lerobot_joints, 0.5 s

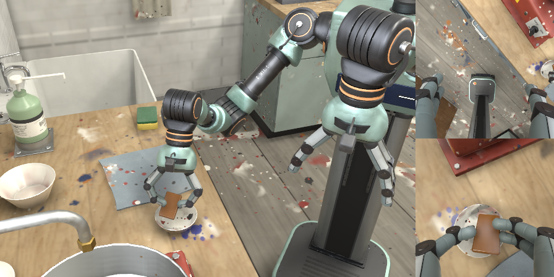R joints 30 27 100 33 -104 76, 602 -355 57, 41 8 -91, 34 -94 7, 27, tips 0 -21 130, 12 18 129, -12 28 131. L joints 104 -23 13 6 -115 115, 625 -13 294, -1 0 -100, 0 -100 0, 126, tips 0 75 145, 12 -74 147, -12 -74 147. Torso joints 677. Camera 1158 24 716, -73 -37 -57, -46 89 0
{"right_j1.pos": 30.0, "right_j2.pos": 27.2, "right_j3.pos": 99.8, "right_j4.pos": 32.7, "right_j5.pos": -103.7, "right_j6.pos": 75.6, "right_grip.pos": 21, "right_thumb_x.pos": 0.0, "right_thumb_y.pos": -20.8, "right_thumb_z.pos": 130.1, "right_index_x.pos": 11.5, "right_index_y.pos": 18.5, "right_index_z.pos": 129.0, "right_middle_x.pos": -11.5, "right_middle_y.pos": 27.5, "right_middle_z.pos": 131.1, "left_j1.pos": 103.5, "left_j2.pos": -23.2, "left_j3.pos": 12.7, "left_j4.pos": 5.7, "left_j5.pos": -115.2, "left_j6.pos": 115.1, "left_grip.pos": 100, "left_thumb_x.pos": 0.0, "left_thumb_y.pos": 75.2, "left_thumb_z.pos": 145.4, "left_index_x.pos": 11.5, "left_index_y.pos": -74.1, "left_index_z.pos": 146.5, "left_middle_x.pos": -11.5, "left_middle_y.pos": -74.1, "left_middle_z.pos": 146.5, "t1.pos": 677.2}

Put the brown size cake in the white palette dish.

{"right_j1.pos": 30.9, "right_j2.pos": 24.2, "right_j3.pos": 99.8, "right_j4.pos": 28.7, "right_j5.pos": -105.6, "right_j6.pos": 75.2, "right_grip.pos": 10, "right_thumb_x.pos": 0.0, "right_thumb_y.pos": -15.8, "right_thumb_z.pos": 127.1, "right_index_x.pos": 11.5, "right_index_y.pos": 19.4, "right_index_z.pos": 129.0, "right_middle_x.pos": -11.5, "right_middle_y.pos": 19.6, "right_middle_z.pos": 129.1, "left_j1.pos": 103.5, "left_j2.pos": -23.2, "left_j3.pos": 12.6, "left_j4.pos": 5.8, "left_j5.pos": -115.2, "left_j6.pos": 115.1, "left_grip.pos": 100, "left_thumb_x.pos": 0.0, "left_thumb_y.pos": 75.2, "left_thumb_z.pos": 145.4, "left_index_x.pos": 11.5, "left_index_y.pos": -74.1, "left_index_z.pos": 146.5, "left_middle_x.pos": -11.5, "left_middle_y.pos": -74.1, "left_middle_z.pos": 146.5, "t1.pos": 677.2}
